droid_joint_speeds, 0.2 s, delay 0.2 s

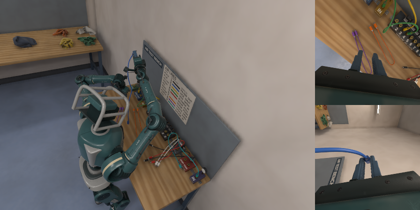R joints 135 -7 -91 70 11 -3 21, 377 315 688, 21 96 17, -24 -12 96, 16. L joints 122 91 -97 132 -89 103 -112, 333 382 284, 25 14 -96, 46 -89 0, 27. Torso joints 464. Base. Camera -125 -667 1344, 43 56 -70, 86 -50 13

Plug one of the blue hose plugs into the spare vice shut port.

[0.00, 0.00, 0.00, 0.00, 0.00, 0.00, 0.00, 1.00, 0.00, 0.00, 0.00, 0.00, 0.00, 0.00, 0.00, 0.76, 0.000, 0.000, 0.000, 0.00]
